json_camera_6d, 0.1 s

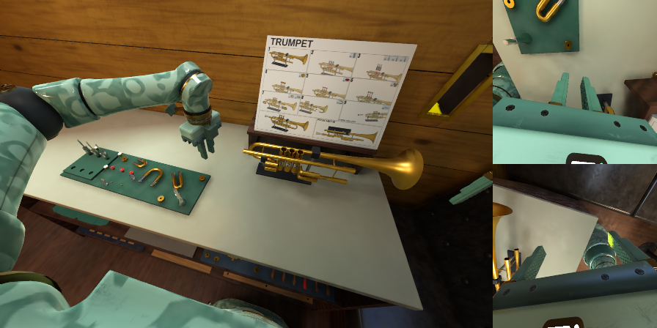R 423 109 287, 0 68 74, 26 71 -65, 110. L -122 -38 540, 0 67 74, 54 -62 56, 22. Base. Head 15 48. Camera 526, 0 -67 -74
{"right": {"position": [0.423, 0.109, 0.287], "rotation": [0.966, -0.187, 0.177, 0.257, 0.712, -0.653], "gripper": 0.110}, "left": {"position": [-0.122, -0.038, 0.540], "rotation": [-0.840, -0.402, 0.364, 0.542, -0.623, 0.564], "gripper": 0.022}, "base": [0.000, 0.000, 0.000], "head": [0.261, 0.839]}

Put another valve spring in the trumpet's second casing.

{"right": {"position": [0.423, 0.109, 0.286], "rotation": [0.966, -0.189, 0.175, 0.257, 0.712, -0.653], "gripper": 0.110}, "left": {"position": [-0.184, -0.027, 0.550], "rotation": [-0.841, -0.402, 0.362, 0.541, -0.618, 0.570], "gripper": 0.022}, "base": [0.000, 0.000, 0.000], "head": [0.258, 0.839]}
